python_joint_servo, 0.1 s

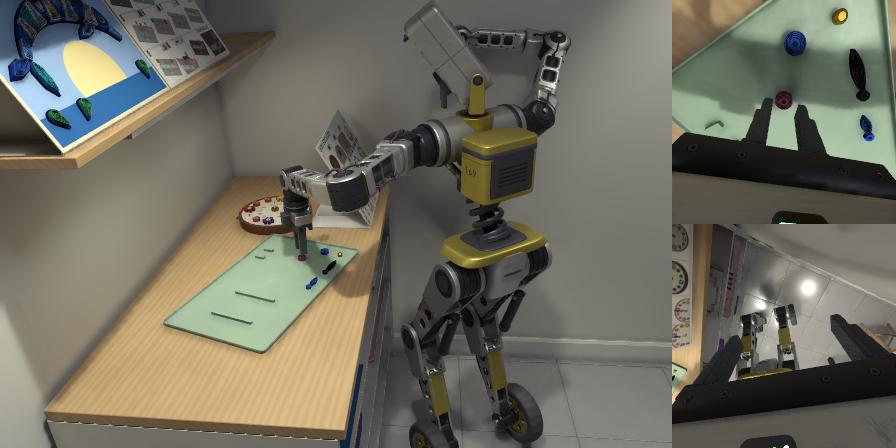R joints 138 46 -108 109 -54 97 -120, 359 -185 301, 0 0 -100, 0 -100 0, 110. L joints 87 129 -100 128 -96 79 -95, 161 491 44, 0 0 -100, -100 7 0, 29. Torso joints 389. Base. Camera -1227 981 823, 82 -36 -44, -43 -90 -7
right.servo_j([2.412, 0.800, -1.883, 1.898, -0.935, 1.692, -2.097])
right.gripper.move(0.110)
left.servo_j([1.522, 2.248, -1.743, 2.225, -1.676, 1.385, -1.657])
left.gripper.move(0.029)
torso.move(0.389)
base.move(0.000, 0.000, 0.000)

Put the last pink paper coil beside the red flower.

left.servo_j([1.519, 2.243, -1.759, 2.222, -1.686, 1.370, -1.655])
